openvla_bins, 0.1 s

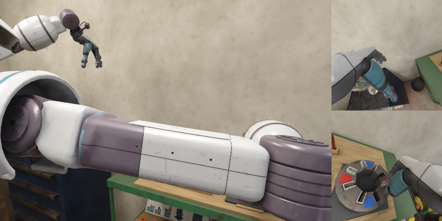R 420 288 898, 5 97 22, 84 -16 52, 2, tips 21 43 153, 24 74 155, 9 55 79. L -414 -256 1239, 3 98 20, -30 20 -93, 119, tips 21 14 152, 30 -130 154, 6 -130 154. Base. Camera 582, -3 -98 -20

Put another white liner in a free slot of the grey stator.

128 128 128 128 128 128 5 128 128 128 128 128 128 128 128 128 128 128 128 128 128 128 255 128 128 128 128 128 128 128 128 128 128 128 128
